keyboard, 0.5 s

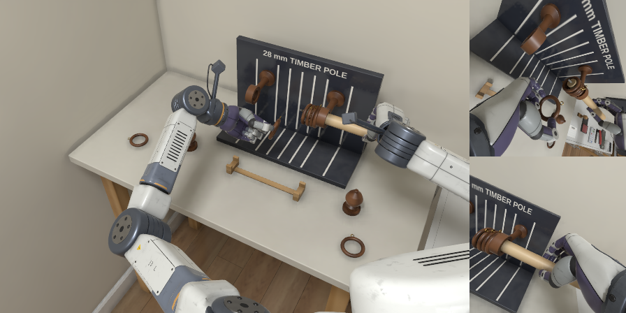R 307 680 754, -12 88 46, 43 -37 82, 22, tips 14 28 124, 20 65 125, 4 65 125, -12 64 122, -28 63 109. L 87 694 779, 91 18 -38, -17 -67 -72, 32, tips 16 -15 108, 16 -78 108, 6 -45 63, -10 -43 57, -22 -42 51. Base. Camera 866, -1 71 70, 100 2 0

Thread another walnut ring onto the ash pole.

R> a2 w2 x15 L> d49 r6 w56 k3 q1 l4 x15
